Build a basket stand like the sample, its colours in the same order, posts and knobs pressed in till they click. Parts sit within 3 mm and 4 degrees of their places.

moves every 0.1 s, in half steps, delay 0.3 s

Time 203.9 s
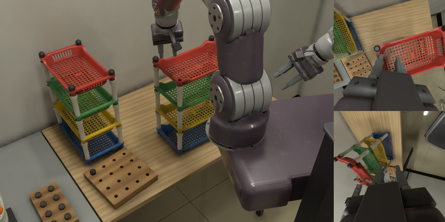C540 R584679494447582522548551428035e619568453 L490666516500593536599494515034e513569446

L440574449496490501500
L448582451497490500500
L451586454496490501500
L451588454496490501500
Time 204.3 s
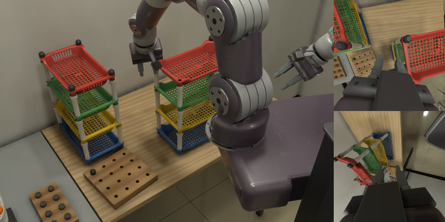C540 R584679494447582522548551428035e619568453 L473678503499594534597493523034e502575442

L449586455496490501500
L446584455494490502500
L444584456494492502500
L444584456494492502500
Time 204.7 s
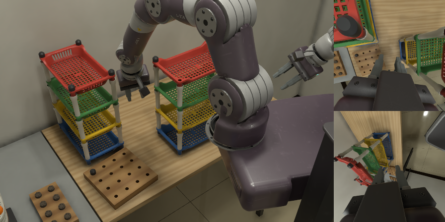C540 R584679494447582522548551428035e619568453 L464695494498595531595493529034e495584443

L443584454494490502500
L442582455494490502500
L442580455492492503500
L439580455492492503500
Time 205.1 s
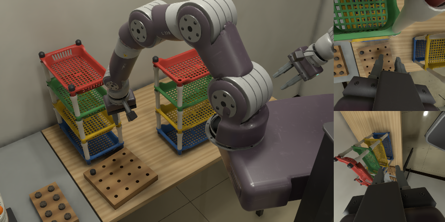C540 R584679494447582522548551428035e619568453 L452713485496596527594494535034e486598443

L439578455492492503500
L441578454492492503500
L443572457492492503500
L449564462494492502500
